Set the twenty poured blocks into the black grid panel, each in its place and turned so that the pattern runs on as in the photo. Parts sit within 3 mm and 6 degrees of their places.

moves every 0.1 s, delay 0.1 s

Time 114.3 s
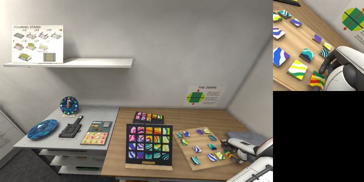C530 R675691343500600500487500599021t524536655i524597657m509561597r486557586l470557578e605569282

R482478519500507500500m500500496r500501496l500501497
R476477526499510500500m500500496r499501496l500501497
R470475532499513499500
R466475536499515499500m500501497r499502498l500501498
R464479537500516500500
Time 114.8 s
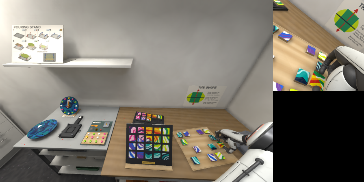C530 R661678358500600499509501600022t524536655i524597657m509562591r486559581l469559573e588555285

R465485537500515500500m500502498r500502498l500501499
R464487537500515500500
R464487537500516499500
R468490531500514499500
R472492526500512500500
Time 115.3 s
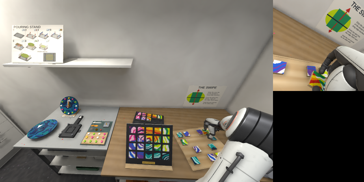C530 R645672376500600498535502594023t524536655i524597657m509564589r486561579l469560572e575549288

R475494522500511500500
R476494520500510500500
R477496517500509501500
R478497516500509501500
R479497515500509500500
